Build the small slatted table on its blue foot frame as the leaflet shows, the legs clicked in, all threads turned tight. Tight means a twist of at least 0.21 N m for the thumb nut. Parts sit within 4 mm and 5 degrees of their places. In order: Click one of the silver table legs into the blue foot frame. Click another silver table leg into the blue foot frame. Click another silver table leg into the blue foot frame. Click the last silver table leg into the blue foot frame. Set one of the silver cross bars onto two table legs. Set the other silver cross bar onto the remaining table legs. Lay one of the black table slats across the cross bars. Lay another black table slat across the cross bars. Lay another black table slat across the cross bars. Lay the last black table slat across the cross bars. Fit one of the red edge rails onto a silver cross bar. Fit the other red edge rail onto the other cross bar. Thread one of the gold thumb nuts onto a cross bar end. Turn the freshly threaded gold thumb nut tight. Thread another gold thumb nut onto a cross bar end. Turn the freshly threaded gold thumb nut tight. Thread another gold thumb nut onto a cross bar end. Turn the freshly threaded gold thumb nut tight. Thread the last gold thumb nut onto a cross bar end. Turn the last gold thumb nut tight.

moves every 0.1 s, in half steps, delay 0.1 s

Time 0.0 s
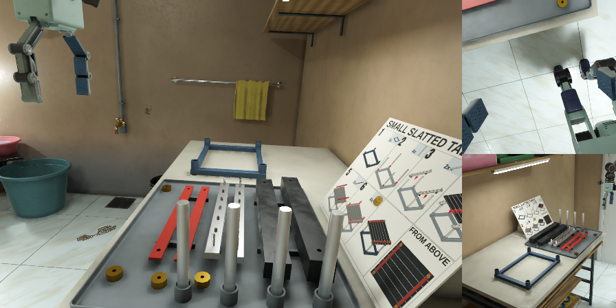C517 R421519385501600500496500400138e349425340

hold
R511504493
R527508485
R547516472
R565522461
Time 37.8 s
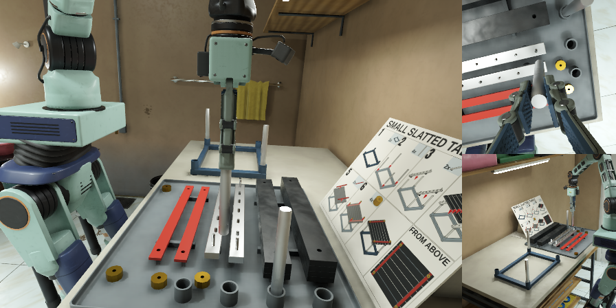C517 R495538376501600498498498400018e429422411

R479498631
R479498633
R479498631
R477498631
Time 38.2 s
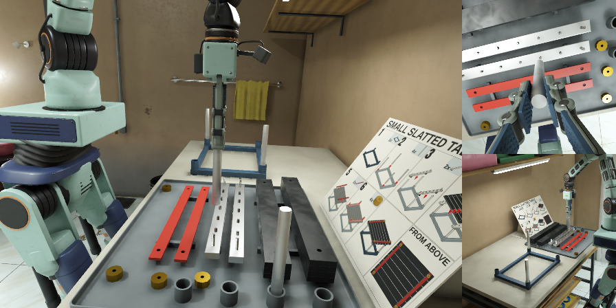C517 R491538404501600499498499400018e424415425

R477498631
R479498631e477484541
R480498628
R478498629
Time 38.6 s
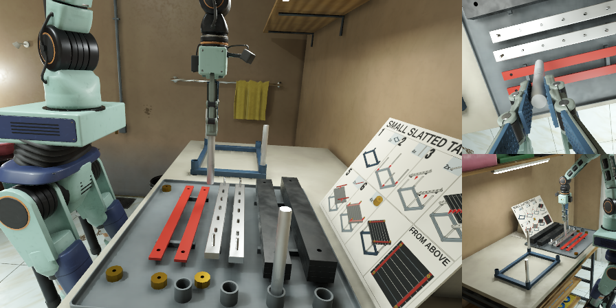C517 R487537429501600498498498400018e420412433

R479500633
R476500629
R472498627
R468498627
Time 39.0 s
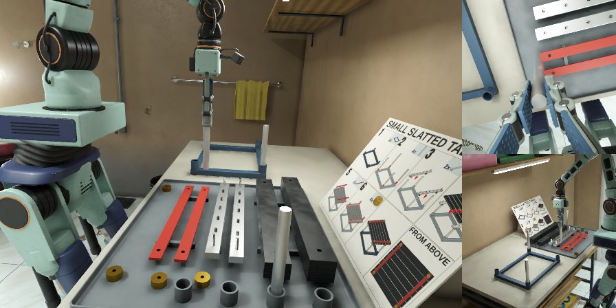C517 R481537461501600499498499400018e417410443

R463500625
R462500614
R463502600
R471510575
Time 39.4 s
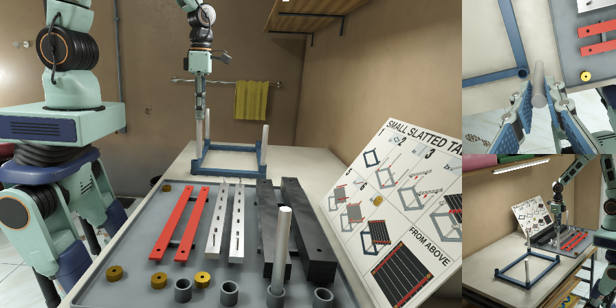C517 R473537486501600499498499400018e418410449

R482518546
R493516520
R499512504
hold
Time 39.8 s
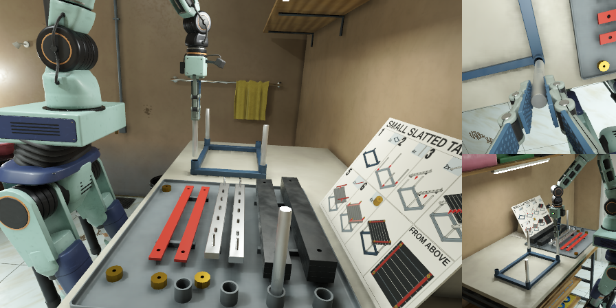C517 R471541493501600500498500400018e421411451

hold
hold
hold
R500512502
R500524502
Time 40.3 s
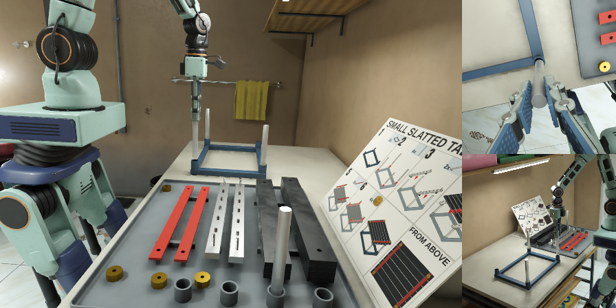C517 R471541492501600500498500400018e421411451

R500532500
R500530500502498500500
R500530500e528510497
R500530500e529512499
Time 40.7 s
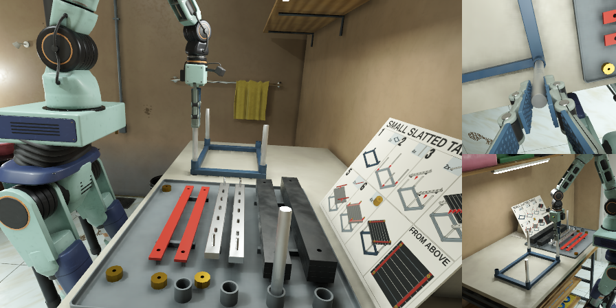C517 R471547493501600500498500400018e426413451

R500528500
R498522500
R500514500
hold
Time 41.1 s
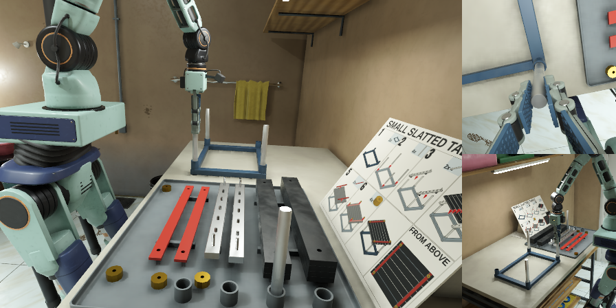C517 R471551493501600501499501400018e431415452

R500504500
R500496500
R500494500
hold
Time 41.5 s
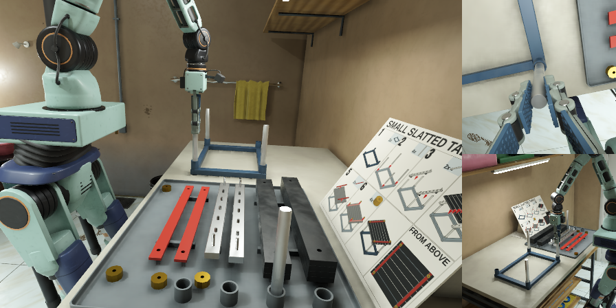C517 R471552493501600501499501400018e430415451

hold
R500496500
R500500500500500500524
hold
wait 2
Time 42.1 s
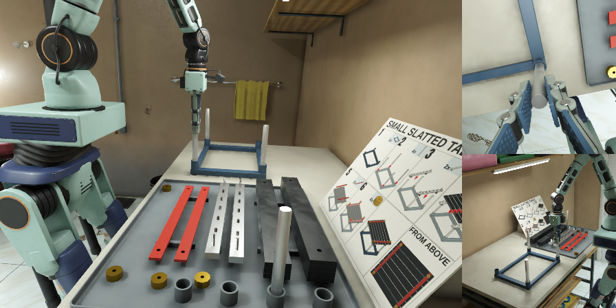C517 R471551493501600501499501400029e431415451

hold
hold
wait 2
R500482500
R500462500
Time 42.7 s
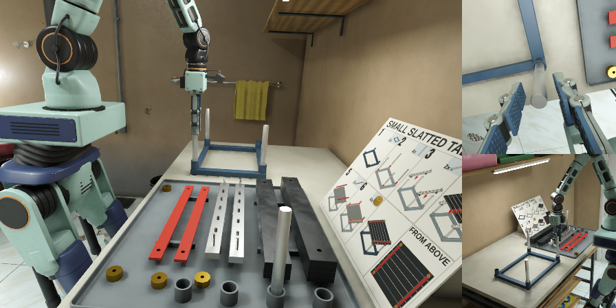C517 R471551493501600501499501400042e429414451

R500452500
R501452498
R508460482
R514472457
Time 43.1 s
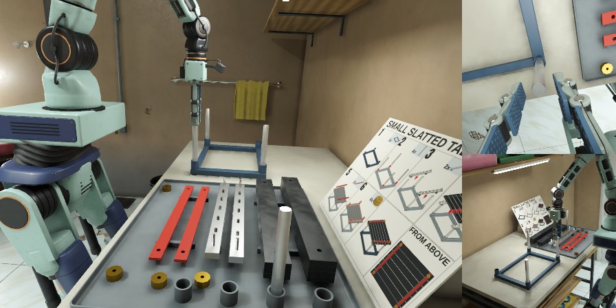C517 R471541492501600501499501400042e421411449

R523488428
R533496407
R536500396
R536502394
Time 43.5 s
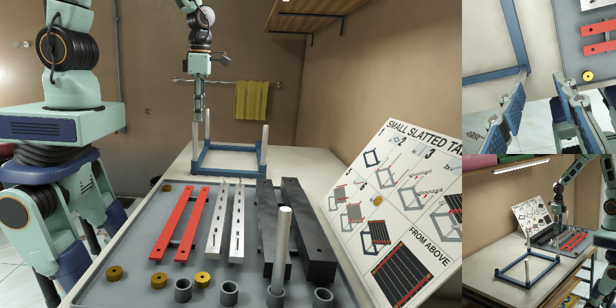C517 R477538475501600501499501400042e418410445

R534502397
R534500397
R534500397
R534502395
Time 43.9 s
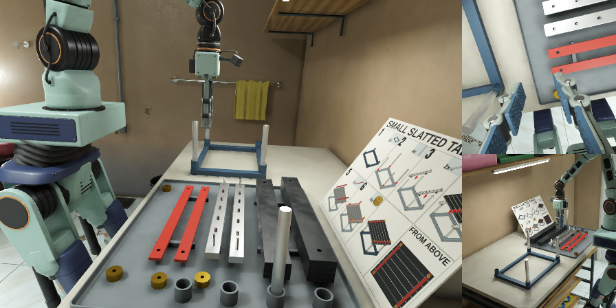C517 R484538453500600501499501400042e419411439

R534502395
R534502397e520512458
R536500394e521516453
R534500395
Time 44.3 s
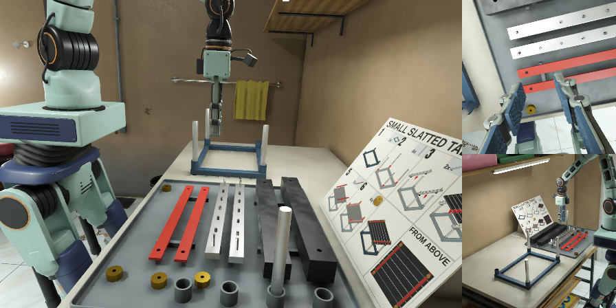C517 R491539430500600501499501400042e424414430

R534502395
R534502397
R536502394
R536502396498500499500
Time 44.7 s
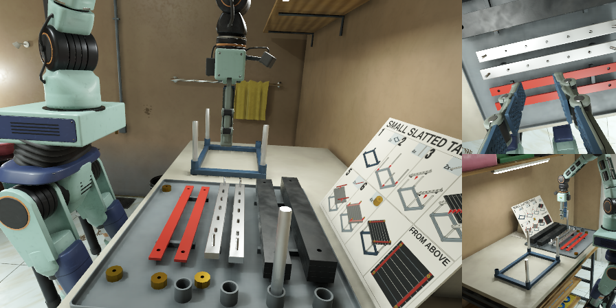C517 R498539409500600501499501400042e428417422

R534502397
R534500395
R536502394
R536502396
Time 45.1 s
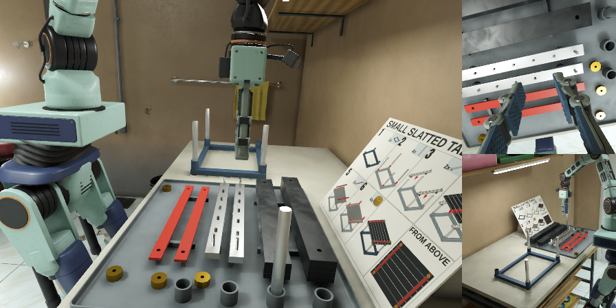C517 R506539384500600500499500400042e436427409

R536502396
R534502397
R533502399e524558449
R531502408
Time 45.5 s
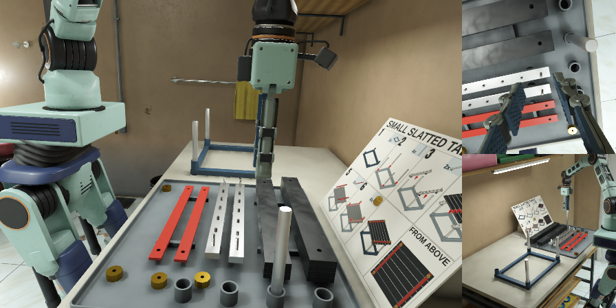C517 R513539361500600500498500400042e442439398

R525502426498500499500
R518502448
R511500470
R507500486
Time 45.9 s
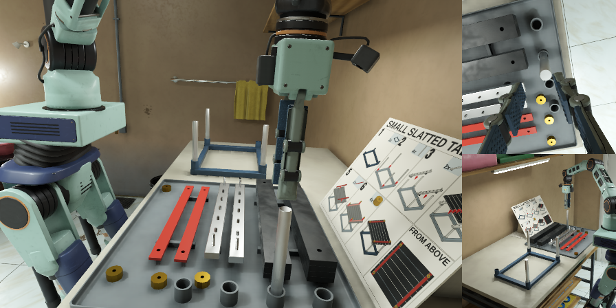C517 R518539347500600500498500400042e446448392

R503500495
hold
hold
R500514500
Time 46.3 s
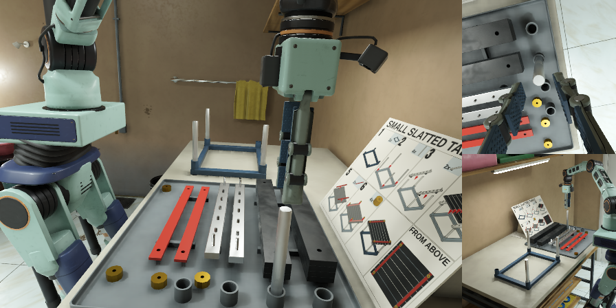C517 R518539345500600499498499400042e447449392

R500532500
R500550500
R500556500
R500548500
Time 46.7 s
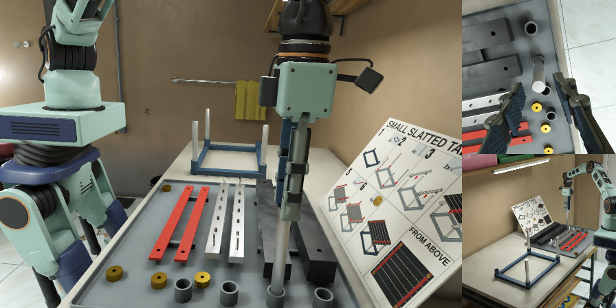C517 R519549345500600499499499400042e448452390

R500538500
R500526500
R500516500
R500508500
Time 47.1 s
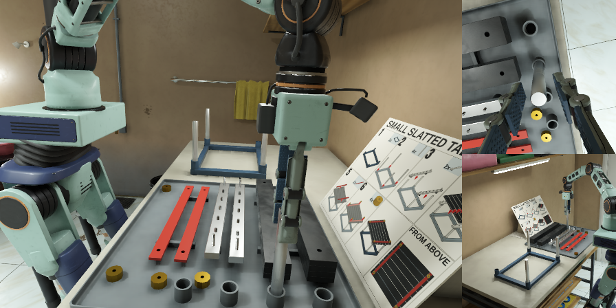C517 R519555345500600499499499400042e449454390

hold
hold
R500500500500500500467
hold
hold
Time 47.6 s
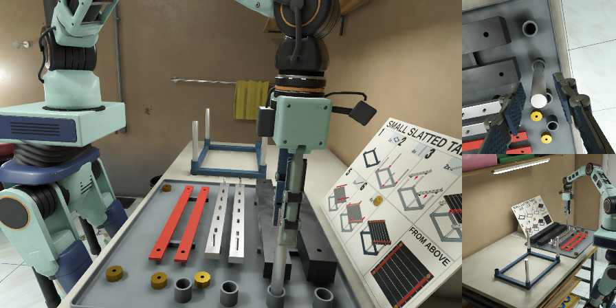C517 R519555345501600499499499400040e449455390

hold
hold
hold
hold
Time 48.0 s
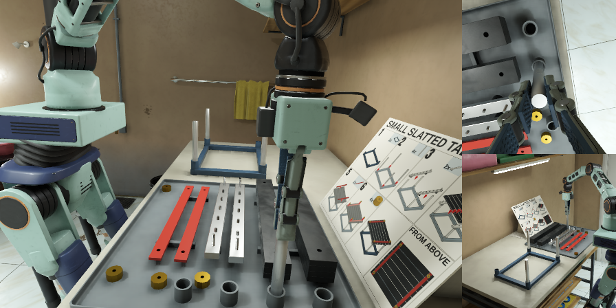C517 R519556345501600499499499400018e449455390

hold
R500482500
R500464500
R500448500
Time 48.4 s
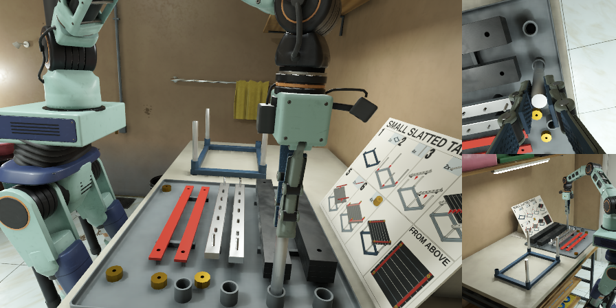C517 R519552345501600499499499400018e448453390

R500446500
R500456500
R500472500
R500486500
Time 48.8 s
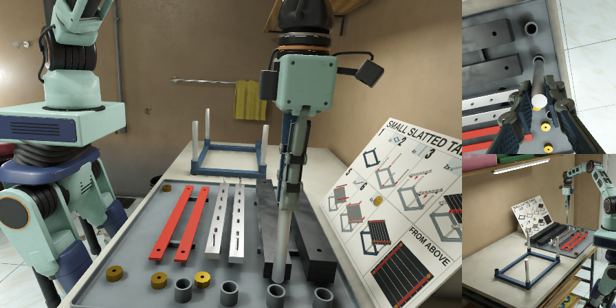C517 R518543345501600499498499400018e447450392

R500492500
hold
hold
hold
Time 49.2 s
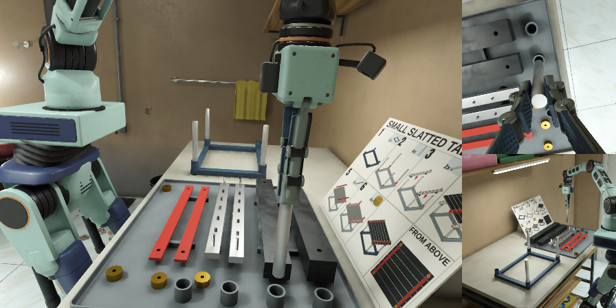C517 R518542345500600499499499400018e447449392

hold
B500503500
B500510500
B500517500
B500523500
B500528500
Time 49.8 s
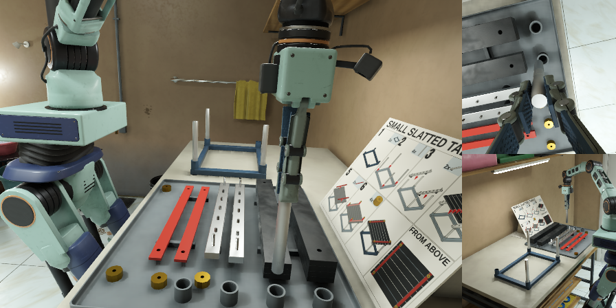C517 R519542350501600500498500400018e447449398

B501531499
B501534499
B500534500
B500533500
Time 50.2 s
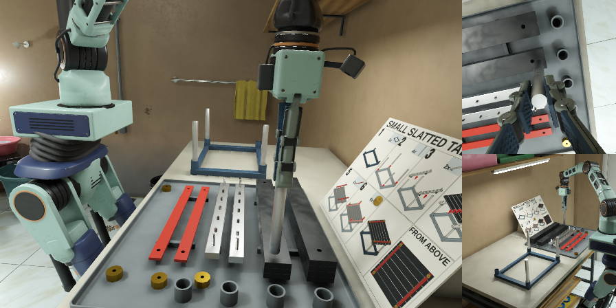C517 R520542364500600499498499400018e448449412

B500530500
B500527500
B500521500
B500515500
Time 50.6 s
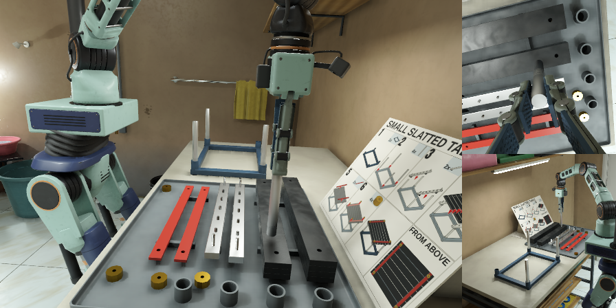C517 R520542376500600499498499400018e449449422

B500508500
hold
hold
R500480500
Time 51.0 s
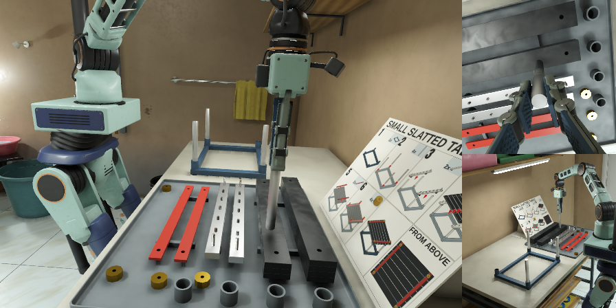C517 R520542380500600499498499400018e449449426

R501460504
R499452523
R495460547
R494476584
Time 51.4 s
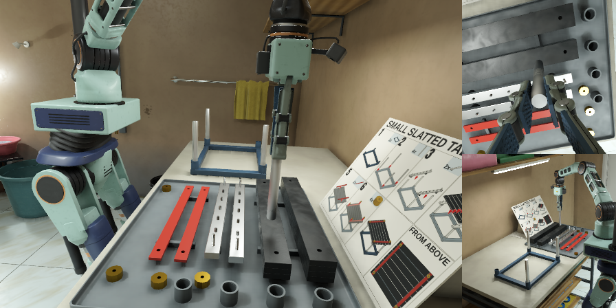C517 R520534383501600499498499400018e447443430

R491490613
R490500626
R490502626
R490502626
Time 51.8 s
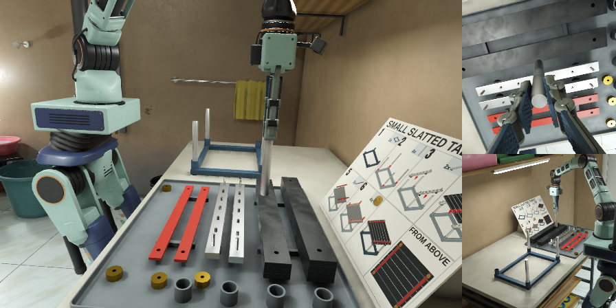C517 R519532403501600498498498400018e443433439

R490500626
R490502628
R490502626e488474544
R490502626
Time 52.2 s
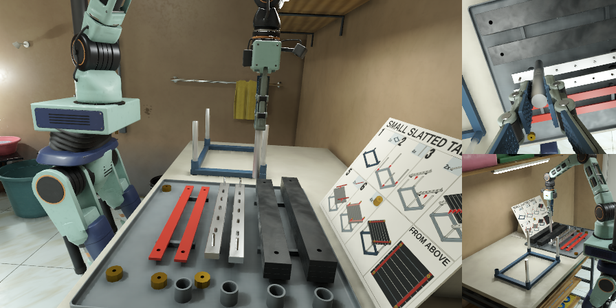C517 R516533435501600499498499400018e439423454

R490502626
R490502626
R492502626
R492502628
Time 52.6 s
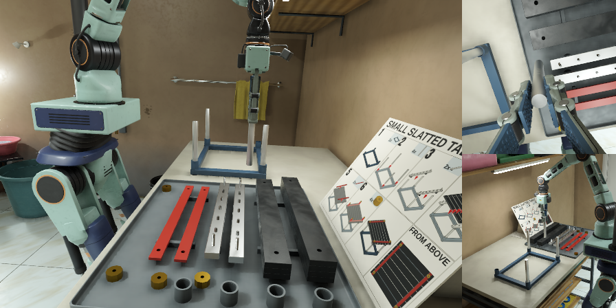C517 R515533462501600499499499400018e438419464

R496502627
R502502625
R508504626
R519504625
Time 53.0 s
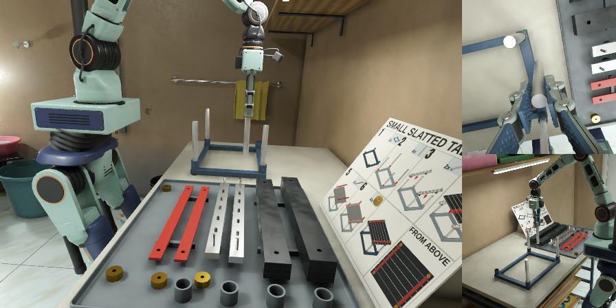C517 R514534490501600499498499400018e442420474

R524502624502500500500e540524536
R530502622
R532504622
R534504621
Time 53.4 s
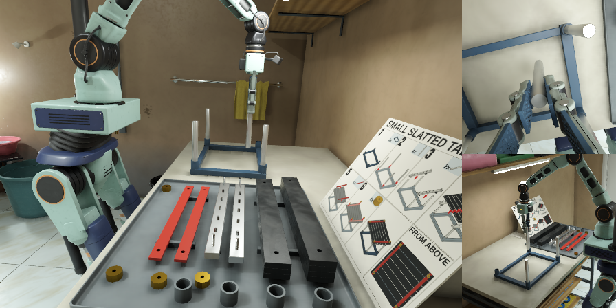C517 R520535516501600499498499400018e451426484

R535504623
R534502621
R532504622
R532504622
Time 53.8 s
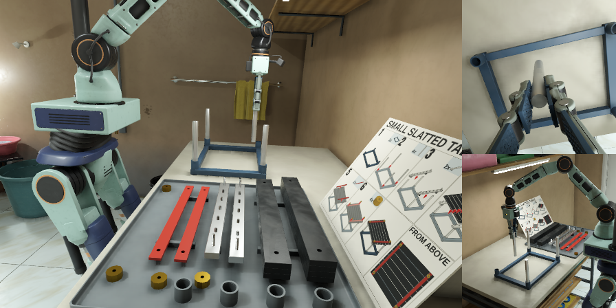C517 R527535543500600500498500400018e461437498

R534504619
R530506606
R525508586
R518514555
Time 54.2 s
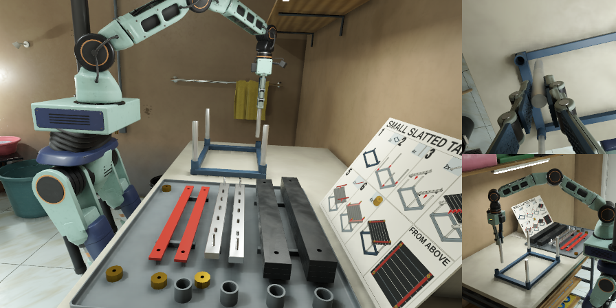C517 R534536567500600500498500400018e467454515

R509518529
R503514512
R501508504
hold
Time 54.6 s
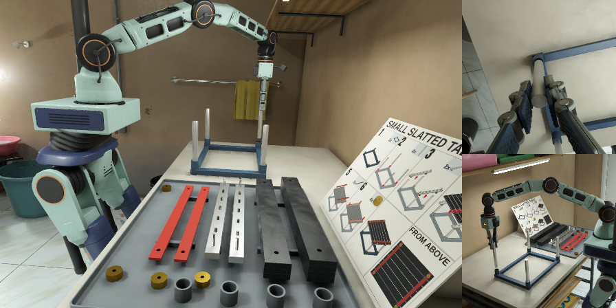C517 R536539573501600500498500400018e468458518

hold
hold
R498514500
R498530500
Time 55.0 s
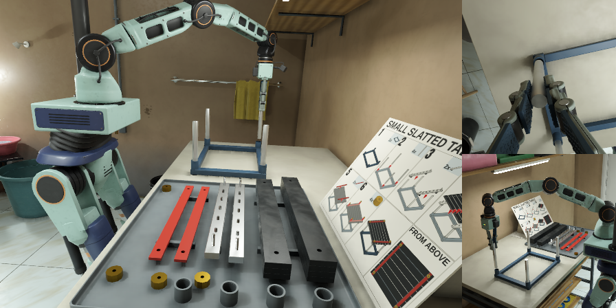C517 R536540573501600500498500400018e468458518

R498536500
R500534500
R500536500
R500538500
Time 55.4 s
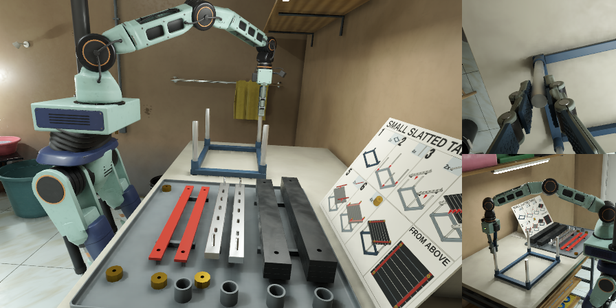C517 R535547574501600500498500400018e469461519

R500532500
R500526500
R500528500498500500500
R500524500
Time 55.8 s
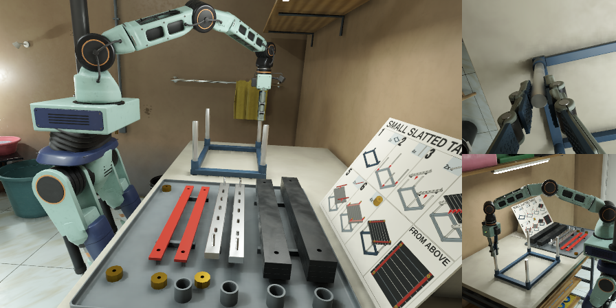C517 R536551574502600501498501400018e469462519

R500508500e504504491
R500488500e500496492
R500484498
R500484500
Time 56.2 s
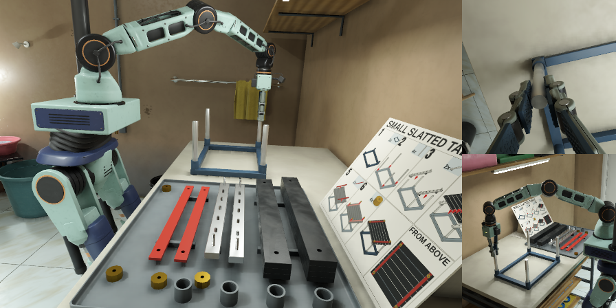C517 R536551574501600500498500400018e470462518

hold
hold
hold
R500494500
R500502500500500500524
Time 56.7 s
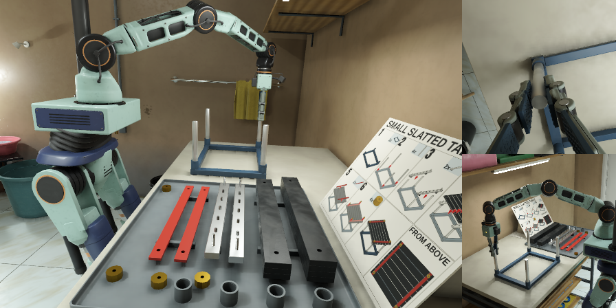C517 R536551573501600500498500400018e470462518

hold
hold
R498506499500500500500
hold
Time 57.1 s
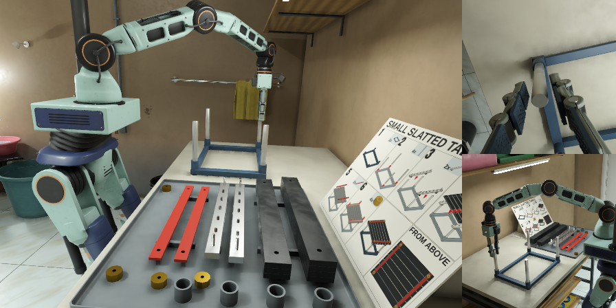C517 R536551574501600500498500400042e470462518

hold
R500500500
hold
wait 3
R500482500
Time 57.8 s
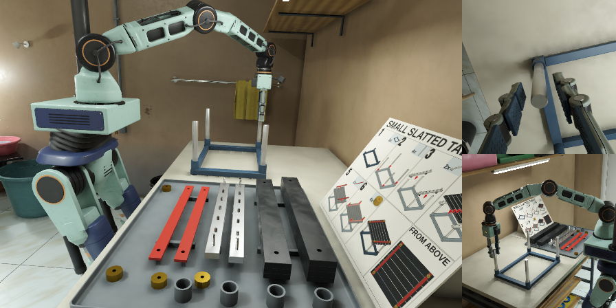C517 R536551574501600500498500400042e470462518

R500464500
R500452500
R500452498
R497458480500496500500
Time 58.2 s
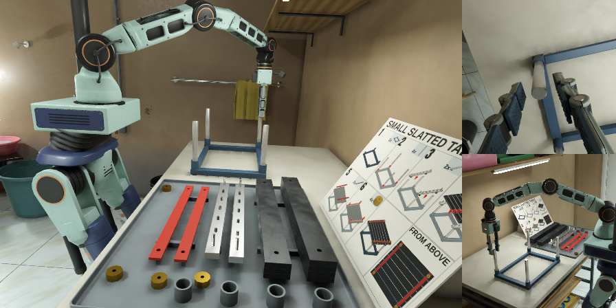C517 R536543573501600500498500400042e468459518

R493466456500490500500
R487480421500480500500
R482492393500470502491
R478498376500466502500
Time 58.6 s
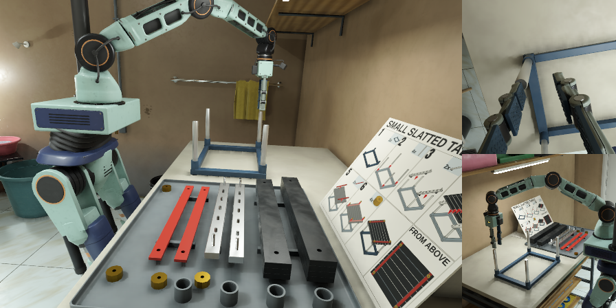C517 R533538561502600500509500400042e465445505

R478500371500466502500
R477502372500464502500e476452411
R477502372499464502500e475460414
R479500373499466502500
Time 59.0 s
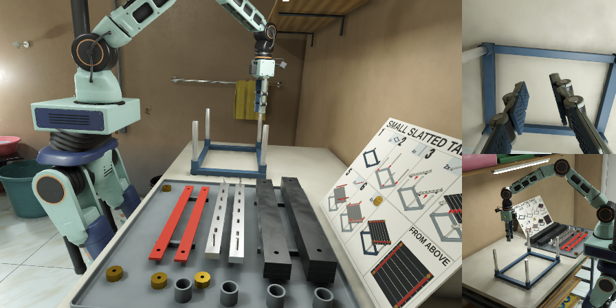C517 R528538533501600501535500406033e459434486

R478500371499466502500
R478502371500464500500
R477502372500464500500
R477504374499466502500
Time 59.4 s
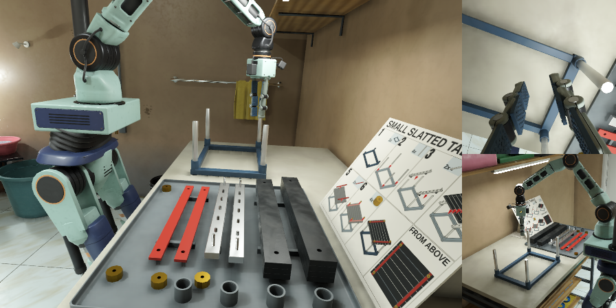C517 R524538506501600501559500419033e451427471

R478510371499464502500
R479518373498464500500
R478524378498466500500e476502436
R478532378498466500500
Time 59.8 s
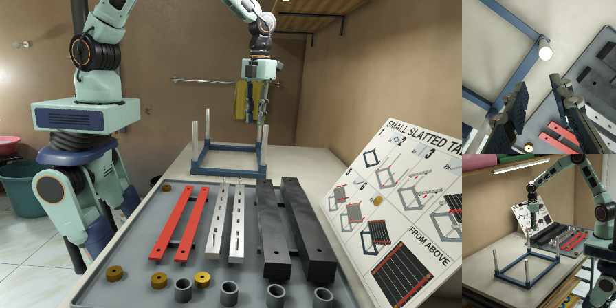C517 R519540481501600500576499435033e447425461

R480540377500464500500
R479544382500464500500
R479546382498464500500
R479548382498464500500
